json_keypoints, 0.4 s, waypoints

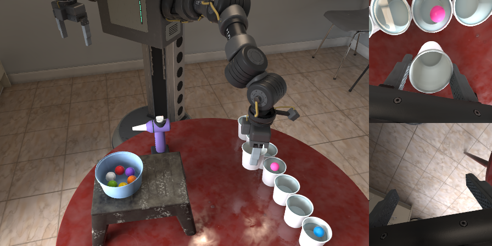R 456 41 298, 0 0 -100, 0 100 0, 110. L 490 741 130, 0 0 -100, 91 40 0, 58. Camera 1097 883 734, -65 -40 -64, -52 85 0
{"right": {"points": [455.6, 41.2, 417.7, 455.6, -24.0, 297.7, 455.4, 106.0, 297.6]}, "left": {"points": [490.4, 741.4, 249.8, 526.0, 756.7, 129.6, 454.2, 725.0, 130.0]}}

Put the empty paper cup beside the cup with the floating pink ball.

{"right": {"points": [455.2, 41.3, 417.8, 455.2, -23.8, 297.9, 455.1, 106.2, 297.8]}, "left": {"points": [480.8, 735.8, 184.2, 516.1, 751.6, 64.3, 445.9, 720.0, 64.2]}}
